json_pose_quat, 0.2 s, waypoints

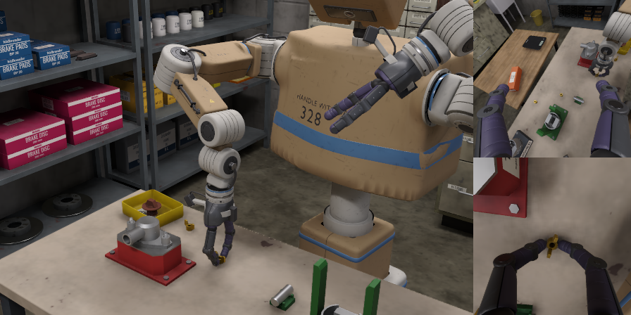R 364 -98 817, 0 0 -100, -97 -24 0, 17, tips 0 -17 146, 0 17 147. L 379 190 1219, 58 -52 -62, -76 -62 -20, 126, tips 0 75 146, 0 -74 147. Base. Camera 1113 687 1526, -66 -64 -40, -70 71 1
{"right": {"position": [0.364, -0.098, 0.817], "rotation": [0.003, 0.789, -0.615, 0.000], "gripper": 0.017, "thumb": [0.000, -0.017, 0.146], "index": [0.000, 0.017, 0.147]}, "left": {"position": [0.379, 0.190, 1.219], "rotation": [0.101, 0.794, -0.426, 0.422], "gripper": 0.126, "thumb": [0.000, 0.075, 0.146], "index": [0.000, -0.074, 0.147]}, "base": [0.000, 0.000, 0.000]}

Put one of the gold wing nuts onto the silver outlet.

{"right": {"position": [0.364, -0.098, 0.816], "rotation": [0.001, 0.789, -0.615, 0.001], "gripper": 0.000, "thumb": [0.000, -0.013, 0.146], "index": [0.000, 0.012, 0.147]}, "left": {"position": [0.379, 0.191, 1.219]}}
